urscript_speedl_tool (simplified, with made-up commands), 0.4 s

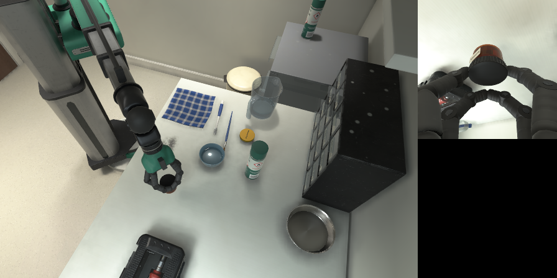R -123 750 327, 22 91 -34, 83 0 55, 48, tips 18 -31 146, 18 33 147, -18 5 140, -18 -5 140. Camera 851, 0 83 56, 100 0 0

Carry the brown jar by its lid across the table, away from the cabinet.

speedl(in_tool([0.040, 0.000, 0.090, 0.00, 0.00, 0.00]), a=5)
rq_move(187)
set_thumb([0.000, 0.000, 0.000])
set_index([0.000, 0.000, 0.000])
set_middle([0.000, 0.000, 0.000])
set_ring([0.000, 0.000, 0.000])
